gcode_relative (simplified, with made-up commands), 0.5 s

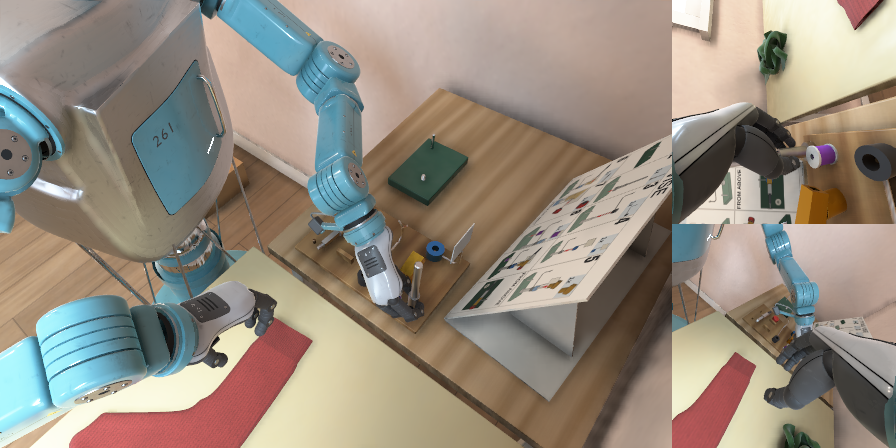R 387 -299 976, 0 0 -100, 38 93 0, 41, tips 15 19 124, 24 74 126, 6 75 125. L 568 -111 837, 54 21 -82, -37 93 0, 14, tips 15 -31 124, 24 -59 126, 6 -59 125. Base. Camera 607 -470 1507, -24 56 -79, 95 31 -7

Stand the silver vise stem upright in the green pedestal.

T1 G91 G1 X0.0 Y0.0 Z0.0 A0.0 B0.0 C0.0 S40.7
T2 G91 G1 X0.0 Y0.0 Z0.0 A0.0 B0.0 C0.0 S0.0
T2 M100 (thumb) 1.9 -22.2 -7.0
T2 M100 (index) -2.3 5.8 -3.4
T2 M100 (middle) -0.8 6.7 -4.2
